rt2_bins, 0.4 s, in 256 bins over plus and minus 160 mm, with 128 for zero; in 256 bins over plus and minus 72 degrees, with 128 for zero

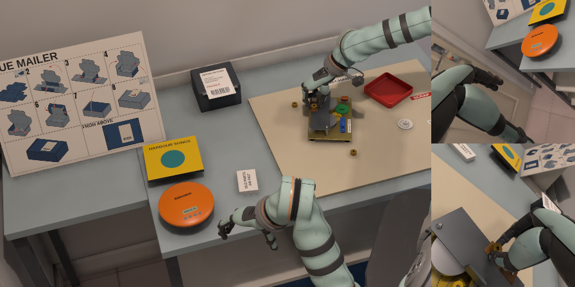R 425 -442 67, -1 -1 -100, 91 41 -2, 2, tips 14 29 104, 13 52 105, 6 37 57. L 392 103 193, 0 0 -100, -100 0 0, 81, tips 13 10 103, 18 -89 104, 3 -89 105. Base. Camera 84 775 1222, 33 -62 -71, -92 -39 -8

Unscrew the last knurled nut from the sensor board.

0 129 129 129 129 127 183 255 128 128 128 128 127 128 128 128 127 128 128 128 128 128 128 0 128 128 128 128 128 128 128 128 128 128 128 128
